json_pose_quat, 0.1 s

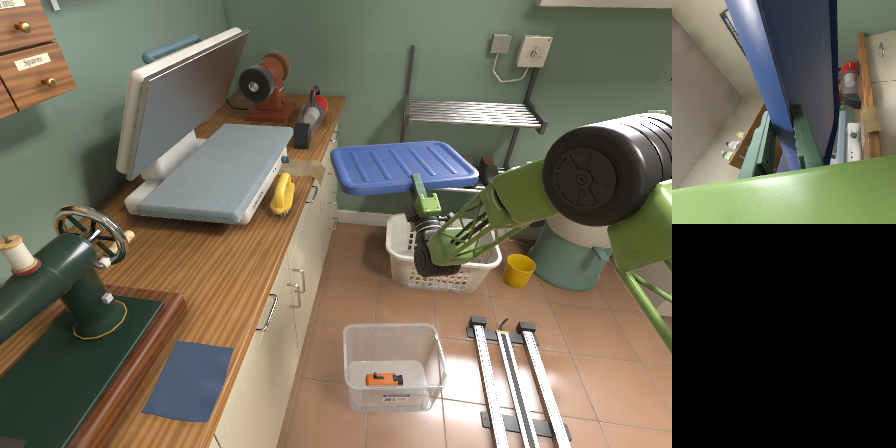R 1126 -133 986, 85 -28 44, 42 -14 -90, 21. Base. Camera 467 448 1473, 71 -37 -61, -46 -89 0
{"arm": {"position": [1.126, -0.133, 0.986], "rotation": [0.498, -0.311, 0.428, -0.687], "gripper": 0.021}, "base": [0.000, 0.000, 0.000]}

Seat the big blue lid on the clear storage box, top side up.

{"arm": {"position": [1.117, -0.130, 0.952], "rotation": [0.494, -0.311, 0.433, -0.687], "gripper": 0.000}}
